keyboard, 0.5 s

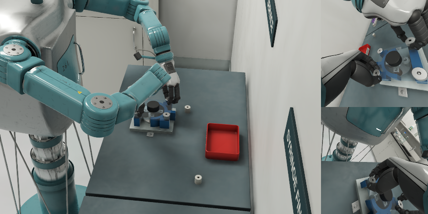R -80 988 1272, 0 100 0, -55 0 83, 16, tips 15 31 124, 24 62 125, 6 62 125. L 33 989 1348, 0 100 1, -49 -1 87, 17, tips 15 -31 124, 24 -63 125, 6 -62 125. Base. Camera 1062, 0 61 80, 100 0 0

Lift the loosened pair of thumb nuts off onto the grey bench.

R> r4 w1 q29 x15 L> r5 k1 q29 x15
